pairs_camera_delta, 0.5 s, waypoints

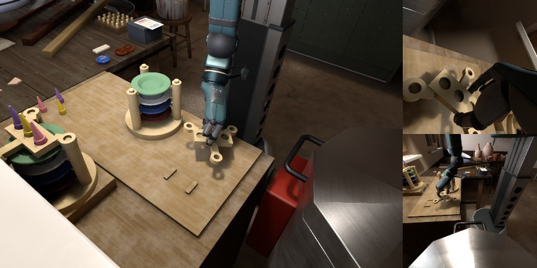R 13 4 704, -29 70 65, 7 70 -71, 26, tips 15 18 124, 16 74 125, 7 45 63. Camera 1294, 5 -72 -70

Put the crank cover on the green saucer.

position x=-37 y=-98 z=-48 rotation rx=-0.5 ry=+8.2 rz=+5.1 grip=-15 thumb thumb_x=+1 thumb_y=+15 thumb_z=-3 index index_x=+2 index_y=-16 index_z=-3 middle middle_x=+0 middle_y=+0 middle_z=+0
